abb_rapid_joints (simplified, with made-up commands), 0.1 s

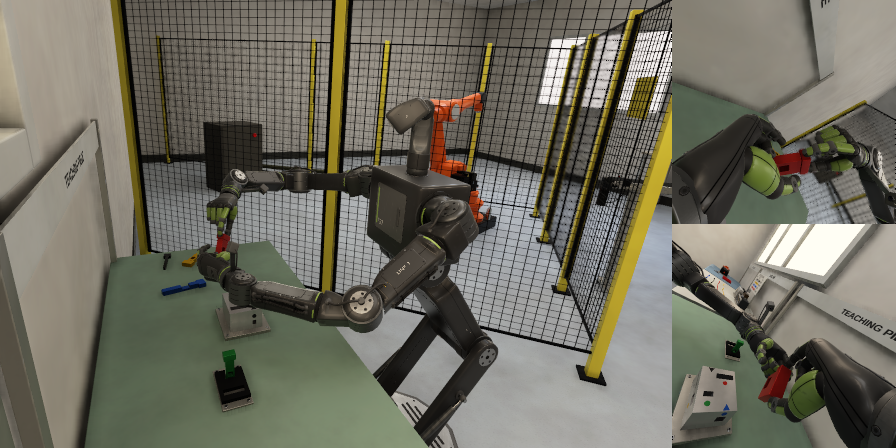R joints 73 56 -67 88 129 -47 -53, 557 -170 237, 20 47 -86, 36 78 51, 30, tips 15 16 124, 13 78 125, 6 45 63, -10 43 56, -22 42 51. L joints 56 12 -57 61 139 -36 8, 579 -118 219, -36 -93 8, -93 36 7, 33, tips 15 -13 124, 15 -80 125, 6 -44 74, -10 -40 66, -22 -39 59. Torso joints 425. Base. Camera 690 973 680, -37 -87 -33, -92 38 5
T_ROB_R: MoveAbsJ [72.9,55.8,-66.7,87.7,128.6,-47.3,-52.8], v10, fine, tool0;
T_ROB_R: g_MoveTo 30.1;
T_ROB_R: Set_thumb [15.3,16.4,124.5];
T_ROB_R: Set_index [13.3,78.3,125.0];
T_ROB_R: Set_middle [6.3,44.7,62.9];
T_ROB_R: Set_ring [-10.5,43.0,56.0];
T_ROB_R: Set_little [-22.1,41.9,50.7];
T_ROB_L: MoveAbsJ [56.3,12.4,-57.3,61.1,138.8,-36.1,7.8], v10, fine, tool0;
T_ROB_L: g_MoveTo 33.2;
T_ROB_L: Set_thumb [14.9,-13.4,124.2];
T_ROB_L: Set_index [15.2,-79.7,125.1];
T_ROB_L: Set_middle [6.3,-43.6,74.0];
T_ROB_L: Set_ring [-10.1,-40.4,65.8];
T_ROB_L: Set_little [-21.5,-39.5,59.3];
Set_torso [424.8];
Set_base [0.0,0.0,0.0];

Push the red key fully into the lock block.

T_ROB_R: MoveAbsJ [72.9,55.7,-66.7,87.8,128.4,-47.2,-52.7], v10, fine, tool0;
T_ROB_R: g_MoveTo 14.8;
T_ROB_R: Set_thumb [17.5,57.4,110.6];
T_ROB_R: Set_index [20.5,38.3,111.2];
T_ROB_R: Set_middle [6.3,44.7,62.8];
T_ROB_R: Set_ring [-10.7,43.3,55.9];
T_ROB_R: Set_little [-21.8,41.9,50.6];
T_ROB_L: MoveAbsJ [56.7,18.7,-57.0,64.2,137.3,-39.2,9.4], v300, fine, tool0;
T_ROB_L: g_MoveTo 33.1;
T_ROB_L: Set_thumb [15.0,-13.5,124.2];
T_ROB_L: Set_index [15.2,-79.6,125.1];
T_ROB_L: Set_middle [6.3,-43.8,73.2];
T_ROB_L: Set_ring [-10.1,-40.3,65.8];
T_ROB_L: Set_little [-20.9,-39.6,58.8];
